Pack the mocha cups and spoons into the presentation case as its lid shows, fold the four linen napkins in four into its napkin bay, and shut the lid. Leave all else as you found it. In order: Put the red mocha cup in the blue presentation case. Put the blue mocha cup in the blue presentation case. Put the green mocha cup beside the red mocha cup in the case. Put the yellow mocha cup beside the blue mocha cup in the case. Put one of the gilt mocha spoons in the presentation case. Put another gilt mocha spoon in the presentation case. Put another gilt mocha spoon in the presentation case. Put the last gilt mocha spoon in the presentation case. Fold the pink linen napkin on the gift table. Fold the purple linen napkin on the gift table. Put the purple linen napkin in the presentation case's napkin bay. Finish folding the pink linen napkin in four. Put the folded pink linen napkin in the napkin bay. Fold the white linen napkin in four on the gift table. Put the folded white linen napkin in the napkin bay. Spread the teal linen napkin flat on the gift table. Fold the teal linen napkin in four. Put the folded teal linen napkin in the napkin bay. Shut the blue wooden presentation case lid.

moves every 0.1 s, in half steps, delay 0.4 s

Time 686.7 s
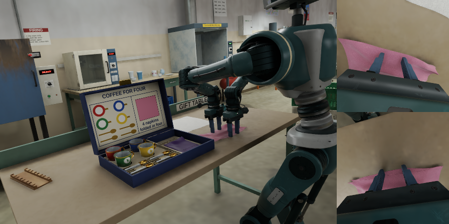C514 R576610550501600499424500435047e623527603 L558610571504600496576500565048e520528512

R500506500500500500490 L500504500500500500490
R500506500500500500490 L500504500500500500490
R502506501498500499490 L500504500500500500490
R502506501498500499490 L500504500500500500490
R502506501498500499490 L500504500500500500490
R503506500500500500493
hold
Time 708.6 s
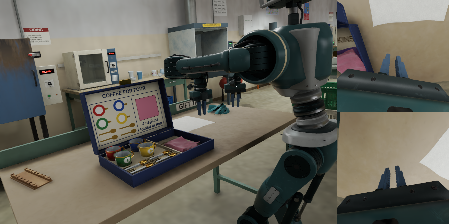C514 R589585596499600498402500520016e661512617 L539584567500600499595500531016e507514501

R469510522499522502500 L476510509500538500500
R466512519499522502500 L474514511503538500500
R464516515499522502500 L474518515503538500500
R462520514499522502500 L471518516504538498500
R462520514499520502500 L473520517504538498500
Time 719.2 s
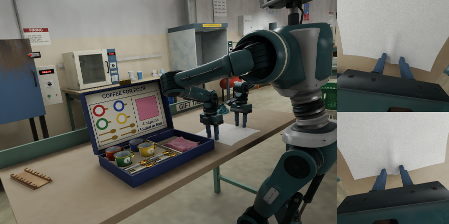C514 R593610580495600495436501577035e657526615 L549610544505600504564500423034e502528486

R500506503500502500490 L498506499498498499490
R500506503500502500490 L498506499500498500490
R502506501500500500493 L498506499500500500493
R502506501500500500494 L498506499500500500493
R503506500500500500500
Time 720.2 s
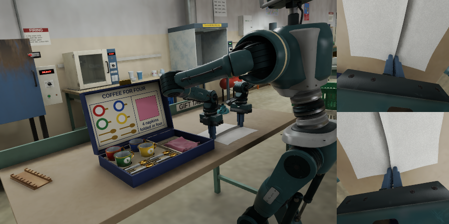C514 R593610580495600496436500577004e657526615 L549610544505600505564500423003e502528486

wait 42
L501504498
R503502500 L501502498
R503498500 L501496498
R500492500 L500492500
R500486500 L500486500500500500495
R500486500 L500486500
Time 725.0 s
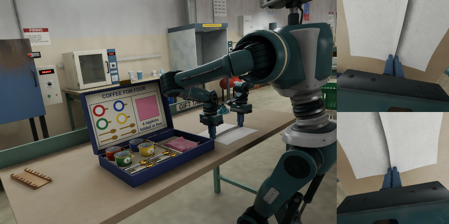C514 R593610580494600496436499577002e657526615 L549610544505600505564501423003e502528486

R500490500 L500490500
R500494500 L500494500e499492502
Le499490504
hold
R500500500
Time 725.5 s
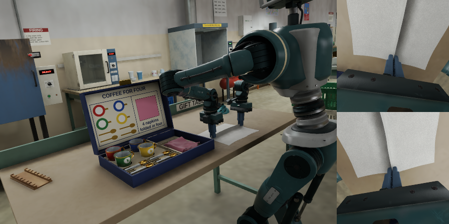C514 R593607580494600496436500577002e658525615 L549607544505600505564500423002e502527485

hold
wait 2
R501494498 L501494498
R502486497498500499500 L502486497498500499500
R505474494 L504474495
R506464492497500498500 L506464492497500498500
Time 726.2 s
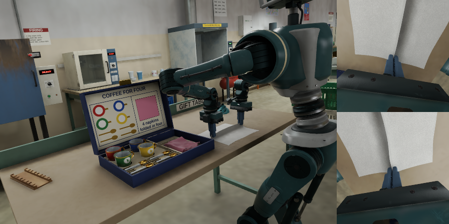C514 R593607580494600496436500577002e658524615 L549606544505600505564500423002e501525486

R510458490 L508458489497500498500
R511458488495500496500 L511456488497500498500
R512458487495500496500 L512458487495500496500
R515460483496500495500 L513460485495500496500
R514460481496500495500 L515460483495500496500
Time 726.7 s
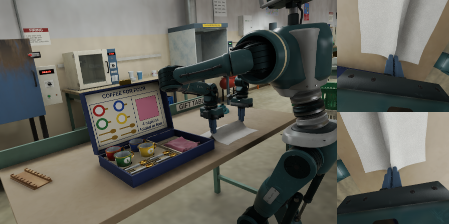C514 R594600579496600494436502577002e659522616 L550600542507600503564498423002e501523485

R514462481495500496500e506478502 L517460480495500496500
R517462480495500496500e504476501 L518462479496500495500
R521464478495500496500 L519464477495500496500
R522466477495500496500 L522468477495500496500
R523470475495500496500 L525468476495500496500
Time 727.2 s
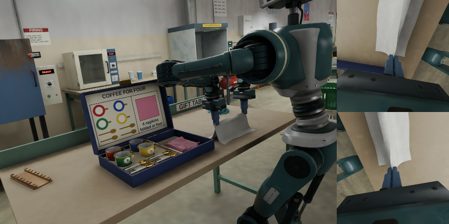C514 R597589575499600490436507577002e661517616 L553589538509600500564494423002e500518483

R526474472496500495500 L526474472494500495500
R527480470495500494500 L527478470494500495500
R527484470495500496500 L529486471495500496500
R527490470495500496500 L529490471495500496500
R522494477 L522494477e500494503
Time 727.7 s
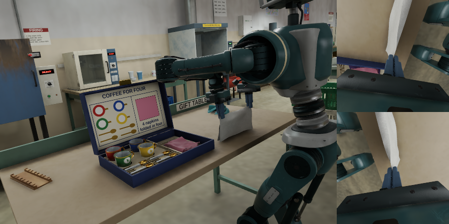C514 R603580569502599486436512576002e664512617 L559580532512599496564489424002e499514482

R513498485497500498500 L513498485498500496500
R506498492 L508500493
R502500497
hold
hold
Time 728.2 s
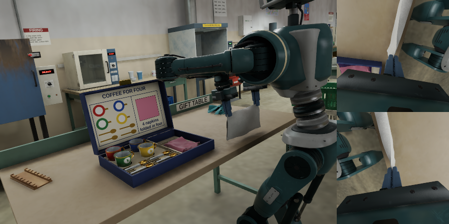C514 R610577562505599483437516576002e666512616 L565577525515599492563484424002e499513482

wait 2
R498504503 L498504503
R495508506 L494508505
R492514511498500499500 L490514510
R487520515 L487520515498500499500
R484522518498500499500e494504501 L486522519
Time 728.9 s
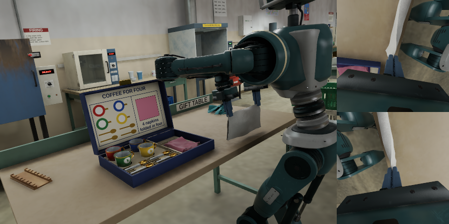C514 R610577561505598483437517576002e666512616 L566577525516598492563483424002e499513482

R483522520e493504500 L483522520
R482520521498500499500e494506501 L482520521498500499500
R482518521e490504500 L482518521
R481516523498500499500 L481516523498500499500
R479514525498500499500 L481514523498500499500
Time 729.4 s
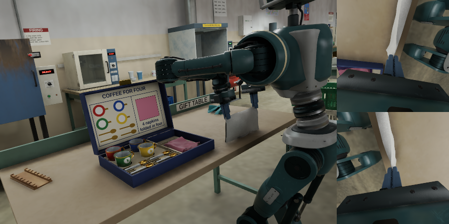C514 R608581564506598482437518576002e665514616 L563581528517598491563482424002e499515482

R479514525497500498500 L479514525497500498500
R479512525497500498500 L479514525497500498500
R481512523497500498500 L479514525497500498500
R481514523497500498500 L481512523497500498500
R481514523497500498500 L481512523498500496500
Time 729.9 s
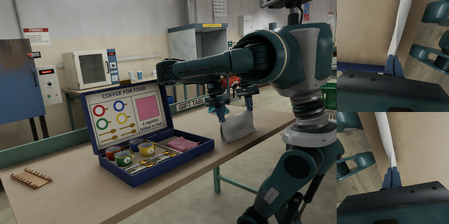C514 R603586570507598480437520575002e663515616 L558586533518598489563480425002e500517484

R479514525495500496500 L479514525498500496500
R479514525495500496500 L481514523495500496500
R481514523495500496500 L481514523495500496500
R483514523495500496500 L481514523495500496500
R482514521495500496500 L481514523495500496500
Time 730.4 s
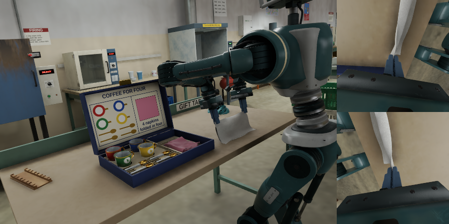C514 R597589576510597477438524575002e659517616 L553589540521597486562476425002e501519486

R481516523495500496500 L481516523494500495500
R481516523495500494500 L482518521494500495500
R483518523495500494500 L482518521495500494500
R483520520494500495500 L482518521496500495500
R483520520494500495500 L483520520494500495500
